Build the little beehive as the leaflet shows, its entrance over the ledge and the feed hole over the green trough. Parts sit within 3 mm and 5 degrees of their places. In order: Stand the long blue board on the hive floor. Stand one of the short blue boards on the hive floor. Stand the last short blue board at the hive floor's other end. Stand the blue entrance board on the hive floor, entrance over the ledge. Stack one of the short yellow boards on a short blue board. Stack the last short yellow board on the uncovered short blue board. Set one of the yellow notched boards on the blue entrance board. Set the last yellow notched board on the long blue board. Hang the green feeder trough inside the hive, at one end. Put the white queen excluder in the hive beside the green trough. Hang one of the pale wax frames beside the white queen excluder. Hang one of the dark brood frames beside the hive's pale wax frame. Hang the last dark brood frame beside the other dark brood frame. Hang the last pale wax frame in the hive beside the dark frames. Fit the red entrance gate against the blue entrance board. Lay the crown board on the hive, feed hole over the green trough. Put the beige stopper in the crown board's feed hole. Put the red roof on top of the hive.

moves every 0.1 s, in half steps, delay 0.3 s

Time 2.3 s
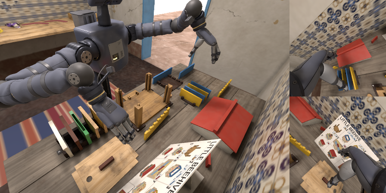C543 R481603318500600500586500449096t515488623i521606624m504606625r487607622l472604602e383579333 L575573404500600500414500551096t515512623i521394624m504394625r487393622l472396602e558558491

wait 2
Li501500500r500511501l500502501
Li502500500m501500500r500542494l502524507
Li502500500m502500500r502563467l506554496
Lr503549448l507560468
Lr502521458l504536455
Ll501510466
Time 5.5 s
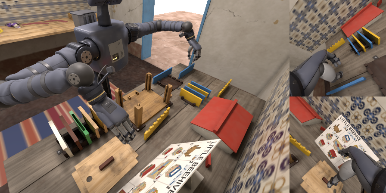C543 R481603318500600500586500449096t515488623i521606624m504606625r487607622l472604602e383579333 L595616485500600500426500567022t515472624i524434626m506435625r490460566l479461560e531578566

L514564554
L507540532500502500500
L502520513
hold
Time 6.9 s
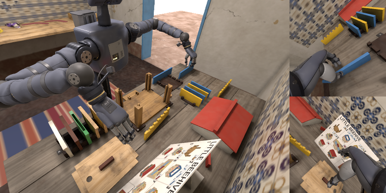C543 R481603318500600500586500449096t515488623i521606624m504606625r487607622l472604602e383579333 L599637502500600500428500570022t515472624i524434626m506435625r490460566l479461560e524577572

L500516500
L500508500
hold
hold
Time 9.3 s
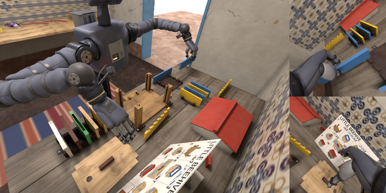C543 R481603318500600500586500449096t515488623i521606624m504606625r487607622l472604602e383579333 L591614490500600500428500570006t515464624i523443625m506443624r490459558l479460552e526576570

L446464419e547500461
L441482415500502500500e551500454
L441496412e553504442
L441500412
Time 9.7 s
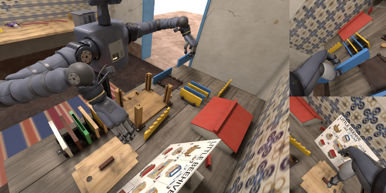C543 R481603318500600500586500449096t515488623i521606624m504606625r487607622l472604602e383579333 L580602474500600500428500570006t515464624i523443625m506443624r490458556l478458551e536577563

L441500412
L441500412
L441500412
L441500412499502502500
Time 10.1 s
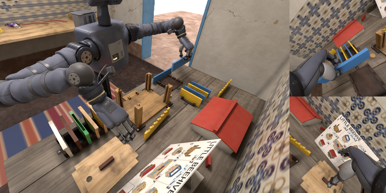C543 R481603318500600500586500449096t515488623i521606624m504606625r487607622l472604602e383579333 L567601454500600500429500570006t515464624i523443625m506443624r490458556l478458551e548578548

L441498412
L440500414e531488391
L438500412e523484388
L440500411e515488386
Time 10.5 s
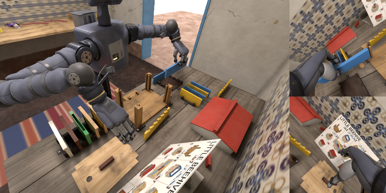C543 R481603318500600500586500449096t515488623i521606624m504606625r487607622l472604602e383579333 L554601435500600500429500571006t515464624i523443625m506443624r490458556l478458551e558578527

L441498412e505486385
L443498413
L440500414
L440500414
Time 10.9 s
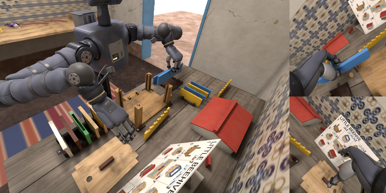C543 R481603318500600500586500449096t515488623i521606624m504606625r487607622l472604602e383579333 L541601415500600500429500571006t515464624i523443625m506443624r490458556l478458551e561575501

L441500415
L444498417e468468412
L449498427e466458426
L467498453e475474452
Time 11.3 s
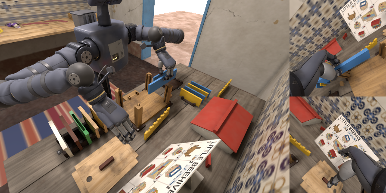C543 R481603318500600500586500449096t515488623i521606624m504606625r487607622l472604602e383579333 L528601395500600500429499571006t515464624i523443625m506443624r490458556l478458551e557573477

L484500476e487492475
L495500493
L500500500
hold
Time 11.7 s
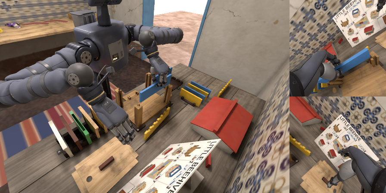C543 R481603318500600500586500449096t515488623i521606624m504606625r487607622l472604602e383579333 L520601384500600500429500571006t515464624i523443625m506443624r490458556l478458551e551567465

L500498500
hold
hold
hold
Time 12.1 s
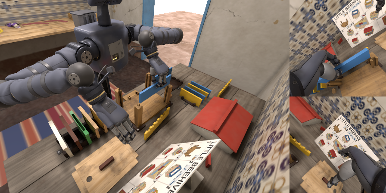C543 R481603318500600500586500449096t515488623i521606624m504606625r487607622l472604602e383579333 L520601384500600500430500571006t515464624i523443625m506443624r490458556l478458551e551567465

L502498501
Lm499504499r500499499
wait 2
L499504502
L499510502498500499500
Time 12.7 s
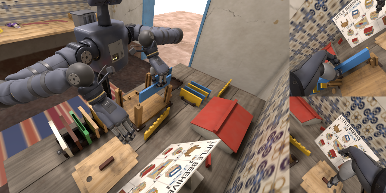C543 R481603318500600500586500449096t515488623i521606624m504606625r487607622l472604602e383579333 L520601384500600500430500571006t515464624i523443625m506443625r490457556l478458551e551567465

L499514502
L499516502498500499500
L500516500
L500514500
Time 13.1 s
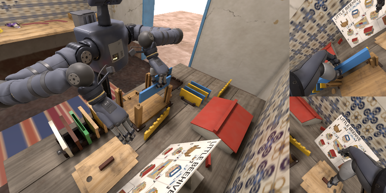C543 R481603318500600500586500449096t515488623i521606624m504606625r487607622l472604602e383579333 L520603384500600499430501571006t515464624i523443625m506443625r490457556l478458551e551568465

L502516501
L502520501
L500518500
L499512502
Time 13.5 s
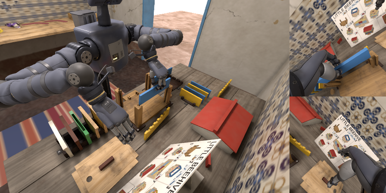C543 R481603318500600500586500449096t515488623i521606624m504606625r487607622l472604602e383579333 L520607384501600499430501571006t515464624i523443625m506443625r490457556l478458551e552570465

L499506502
hold
hold
L500508500
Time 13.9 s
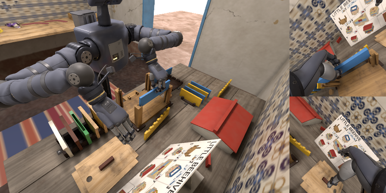C543 R481603318500600500586500449096t515488623i521606624m504606625r487607622l472604602e383579333 L520610384501600499429501571006t515464624i523443625m506443625r490457556l478458551e552572466

L497518500501500498500
L497534500
L500546500
L502558501e502526504
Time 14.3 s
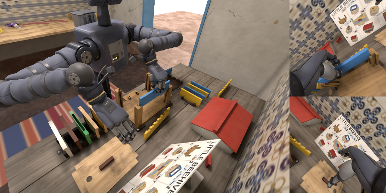C543 R481603318500600500586500449096t515488623i521606624m504606625r487607622l472604602e383579333 L520612384501600499429501571006t515464624i523443625m506443625r490457556l478458551e552573465

L500566503e502526504
L499570502
L500568500
L500558500
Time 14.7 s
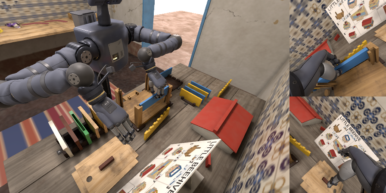C543 R481603318500600500586500449096t515488623i521606624m504606625r487607622l472604602e383579333 L520624384501600499429501571006t515464624i523443625m506443625r490457556l478458551e552578466

L499546502
L499532502
L500518500
hold
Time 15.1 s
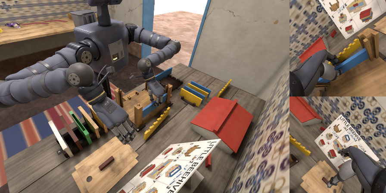C543 R481603318500600500586500449096t515488623i521606624m504606625r487607622l472604602e383579333 L520637384501600499429501571006t515464624i523443625m506443625r490457556l478458551e551586466

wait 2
L500500500t500495499i499503499m500502499
Lt499500500i500501500m500501500
Lt500501500i500498500m500498500
Lt500502500i500497500m500497500
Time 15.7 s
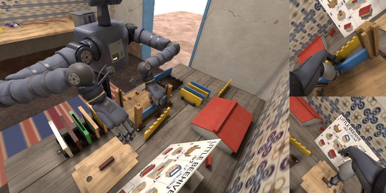C543 R481603318500600500586500449096t515488623i521606624m504606625r487607622l472604602e383579333 L520640384501600499429501571007t515465624i523443625m506443625r490457556l478458551e551588466

Lt500503500i500496500m500496500
Lt500505500i500495500m500494500r500501502l500501501
Li500495500r500502506l501503503
Lt500503500r500501504l500501504
Lr500502504l500501503
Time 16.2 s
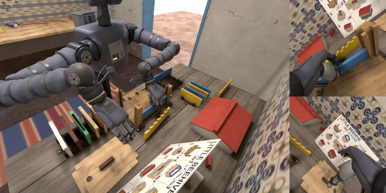C543 R481603318500600500586500449096t515488623i521606624m504606625r487607622l472604602e383579333 L520640384501600499429501571015t515468624i523438625m506438625r490458556l478459551e551588466

Lr500502503l500500502
L500494503r500502503l500499503
L500486503m501500500r500500502l501499503
L502464501r500500502l501500502
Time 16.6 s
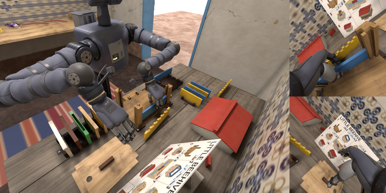C543 R481603318500600500586500449096t515488623i521606624m504606625r487607622l472604602e383579333 L520640384501600499429501571021t515471624i523435625m506435625r490460562l478461555e551588466

L500434503501502498500e504458498
L499414513500506500500r500499501l500501501e511448512
L502408528500514500500r500499501e518448531
Re500498500 L505408544500522500500r500499501e522450548
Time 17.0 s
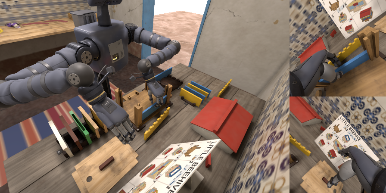C543 R481603318500600500586500449096t515488623i521606624m504606625r487607622l472604602e383579333 L520632384502600500430501571021t515471624i523435625m507435625r490461565l479460558e552583466

L505410552500528500500l501500501
L506416558500530500500
L507422559502532501500
L507442562502534501500
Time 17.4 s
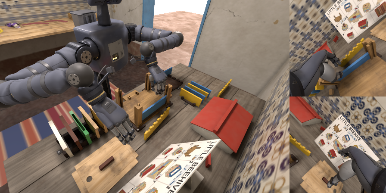C543 R481603318500600500586500449096t515488623i521606624m504606625r487607622l472604602e383579333 L520611393502600499442502581021t515471624i523435625m507435625r490460566l479461559e556572476

L506470566500536500500
L508490568502536501500
L508498568502536501500
L506500566500536500500
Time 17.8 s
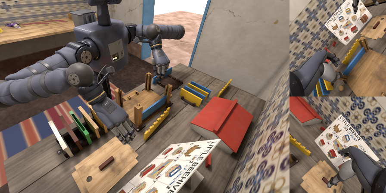C543 R481603318500600500586500449096t515488623i521606624m504606625r487607622l472604602e383579333 L522599406502600498465502594021t515471624i523435625m507435625r490460566l479461560e560569494

L507500565500534500500
L507500565502534501500
L506500566502536501500
L506500566502536501500
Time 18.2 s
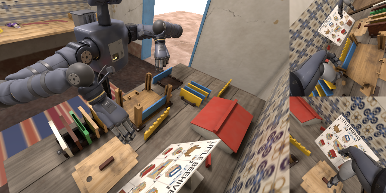C543 R481603318500600500586500449096t515488623i521606624m504606625r487607622l472604602e383579333 L523598421501600498491502600021t515471624i523435625m507435625r490460566l479461560e560574513

L506500566502536501500
L507500565500536500500
L507500565501536498500
L506500563503534500500
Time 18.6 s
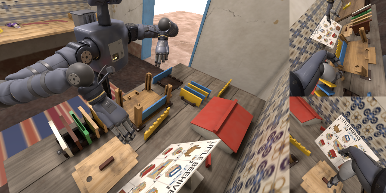C543 R481603318500600500586500449096t515488623i521606624m504606625r487607622l472604602e383579333 L524598436500600499518501598021t515471624i523435625m507435625r490460566l479461560e556578530

L506500561502532501500
L505500546500526500500
L505500528500516500500
L502500513502508501500
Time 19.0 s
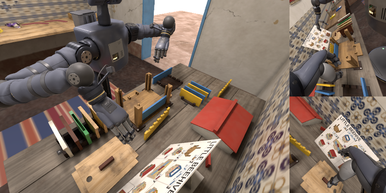C543 R481603318500600500586500449096t515488623i521606624m504606625r487607622l472604602e383579333 L526598450500600499543501590021t515471624i523435625m507435625r490460566l479461560e550580544

hold
hold
hold
hold
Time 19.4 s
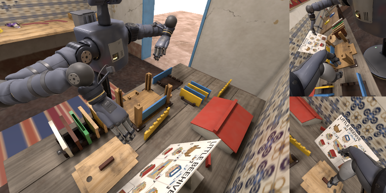C543 R481603318500600500586500449096t515488623i521606624m504606625r487607622l472604602e383579333 L526598454499600499550501587021t515471624i523435625m507435625r490460566l479461560e548580547

B500500496
B501500483
L500500500 B502500465
R497500497 L500500497 B503500450
L498500496 B504500441
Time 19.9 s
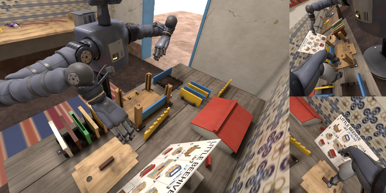C543 R479602318500600500585500448096t515488623i521606624m504606625r487607622l472604602e381578334 L526598452499600499552501586021t515471624i523435625m507435625r490460566l479461560e550580544

R497500498 B504500437
B503500438
B503500446
B503500458
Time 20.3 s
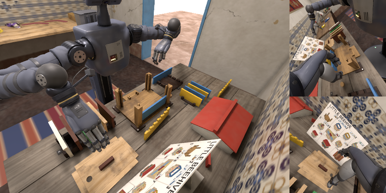C543 R454603311500600500575500434096t515488623i521606624m504606625r487607622l472604602e361580344 L524599435499600499566501575021t515471624i523435625m507435625r490460566l479461560e564580522

R502500501 B502500475
R504500502 B499500488
R505500504 L503500503 B492500486
R500498504 B482500470
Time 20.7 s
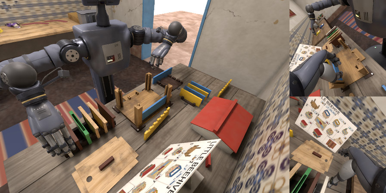C543 R434603309500600500565500424096t515488623i521606624m504606625r487607622l472604602e346580354 L520598423499600500575501566021t515471624i523435625m507435625r490460566l479461560e571580504

L494498504 B474501453
R490496503 L490496503499502497500 B471501446
L494498500 B473501450
L502502499500500500500 B479501462
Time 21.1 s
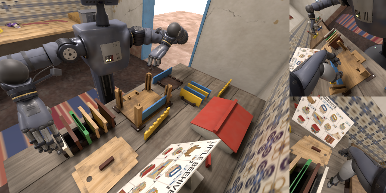C543 R418603315500600500559500419096t515488623i521606624m504606625r487607622l472604602e333579368 L513599422499600499580501559021t515471624i523435625m507435625r490460566l479461560e570580498

B489500480
R507502497 L506502499
hold
R503502496
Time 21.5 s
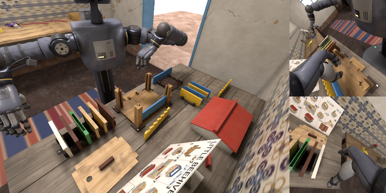C543 R393602327500600500549499413096t515488623i521606624m504606625r487607622l472604602e317580388 L501598421500600499587501549021t515471624i523435625m507435625r490460566l479461560e568580488

hold
hold
hold
hold
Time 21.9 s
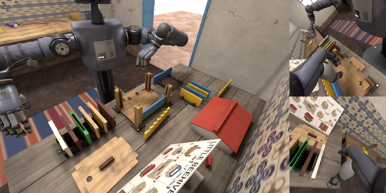C543 R395603326500600500549500413096t515488623i521606624m504606625r487607622l472604602e318579388 L502599420499600499587501549021t515471624i523435625m507435625r490460566l479461560e568580489

hold
hold
L510500502
L526500501500498500500
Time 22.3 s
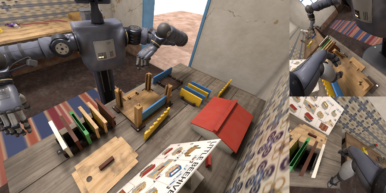C543 R395603326500600500549500413096t515488623i521606624m504606625r487607622l472604602e318579388 L502599420499600499587501549021t515471624i523435625m507435625r490460566l479461560e568580489

L557500501500494500500
L587500500500492500500
L604500501500492500500
L607500502500492500500
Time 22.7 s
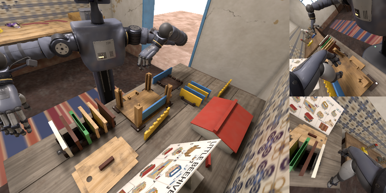C543 R395603326500600500549500413096t515488623i521606624m504606625r487607622l472604602e318579388 L508599420500600499586501551021t515471624i523435625m507435625r490460566l479461560e568580494

L610500500500490498500
L610500500500490498500
L610500500500490498500
L608504500500492498500
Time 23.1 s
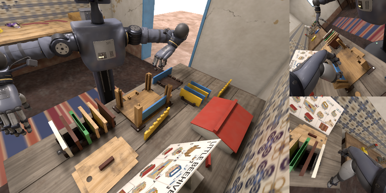C543 R395603326500600500549500413096t515488623i521606624m504606625r487607622l472604602e318579388 L532599421499600499582501557021t515471624i523435625m507435625r490460566l479461560e566580504

L604518499500492498500
L600538499502492498500e500502502
L592558499502492498500
L584570500500492498500
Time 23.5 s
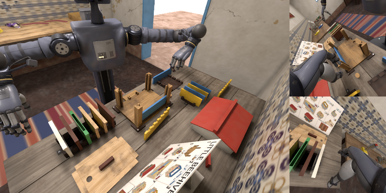C543 R395603326500600500549500413096t515488623i521606624m504606625r487607622l472604602e318579388 L556600421500600499578501562021t515471624i523435625m507435625r490460566l479461560e566580506

L577576500500494500500
L575576500500494500500
L575578500500494498500
L569576501500494498500
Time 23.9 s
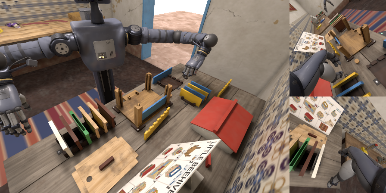C543 R395603326500600500549500413096t515488623i521606624m504606625r487607622l472604602e318579388 L575615421499600500575501567021t515471624i523435625m507435625r490460566l479461560e566582504

L547556501500496498500
L525532499
L508514500498498498500
hold
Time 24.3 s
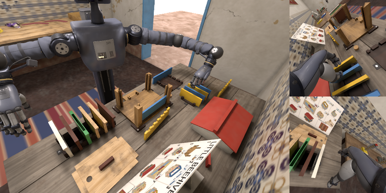C543 R395603326500600500549500413096t515488623i521606624m504606625r487607622l472604602e318579388 L590630421499600500572500569021t515471624i523435625m507435625r490460566l479461560e566587499

hold
hold
L500502500
L500508500
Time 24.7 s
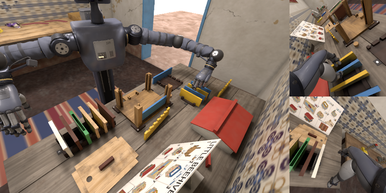C543 R395603326500600500549500413096t515488623i521606624m504606625r487607622l472604602e318579388 L591632421500600500571500570021t515471624i523435625m507435625r490460566l479461560e566587499

L500520500
L500530498
L500536498
L500534500
L500524500
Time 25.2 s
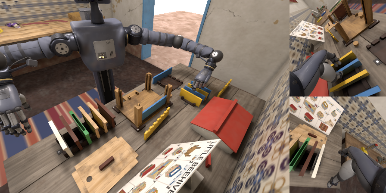C543 R395603326500600500549500413096t515488623i521606624m504606625r487607622l472604602e318579388 L591635421500600500571500570021t515471624i523435625m507435625r490460566l479461560e566589499

L500512500
hold
hold
L500500500t500496500i500503500m500504500
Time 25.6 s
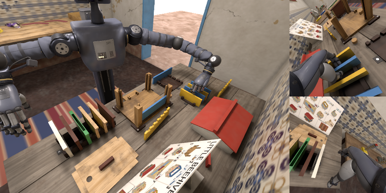C543 R395603326500600500549500413096t515488623i521606624m504606625r487607622l472604602e318579388 L591642421500600500571500570021t515471624i523435625m507435625r490460566l479461560e566590499

Li500504500m500505500
Lt500496500i500504500m500505500
Lt500496500i500504500m500505500
Lt500496500i500504500m500504500
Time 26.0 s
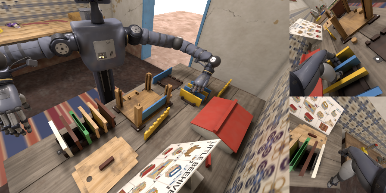C543 R395603326500600500549500413096t515488623i521606624m504606625r487607622l472604602e318579388 L591642421500600500571500570017t515469624i523437625m507437625r490460566l479461560e566590499

Lt500496500i500504500
Lt501498499i500500499m499502499
Lt501493498i500502499m499504498r500500498l500500498
Lt501489496i499504498m499506497r500500497
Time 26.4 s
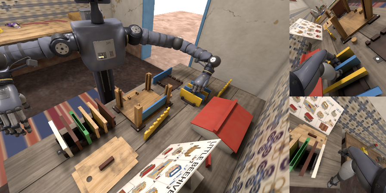C543 R395603326500600500549500413096t515488623i521606624m504606625r487607622l472604602e318579388 L591642421500600500571500570008t515465624i523442625m507442626r490460566l479461560e566590499

Lr500500497l501500497
L500498500t501489496i499505498m500507497r500500497
L500488500i499505499r500500497l501500498
L500474500r500500497l500500498
